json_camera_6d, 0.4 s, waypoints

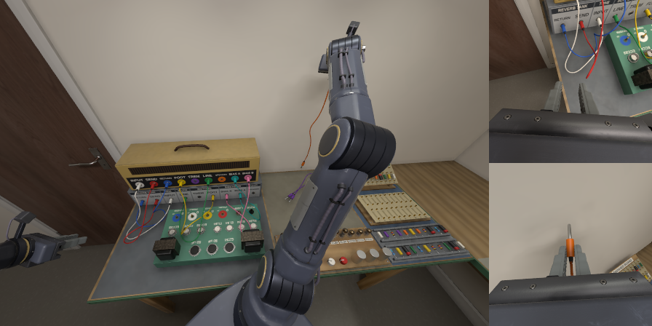R 350 -354 632, 39 -27 88, 91 28 -31, 13. L -565 257 550, 15 22 97, 97 16 -18, 28. Base. Head -40 41. Camera 760, 0 -75 -66
{"right": {"position": [0.350, -0.354, 0.632], "rotation": [0.162, -0.920, -0.356, 0.907, 0.281, -0.313], "gripper": 0.013}, "left": {"position": [-0.565, 0.257, 0.550], "rotation": [0.189, -0.964, 0.188, 0.971, 0.155, -0.181], "gripper": 0.028}, "base": [0.000, 0.000, 0.000], "head": [-0.698, 0.715]}

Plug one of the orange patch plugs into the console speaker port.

{"right": {"position": [0.349, -0.360, 0.628], "rotation": [0.152, -0.918, -0.366, 0.913, 0.273, -0.304], "gripper": 0.000}, "left": {"position": [-0.565, 0.257, 0.550], "rotation": [0.189, -0.964, 0.188, 0.971, 0.155, -0.181], "gripper": 0.028}, "base": [0.000, 0.000, 0.000], "head": [-0.697, 0.715]}
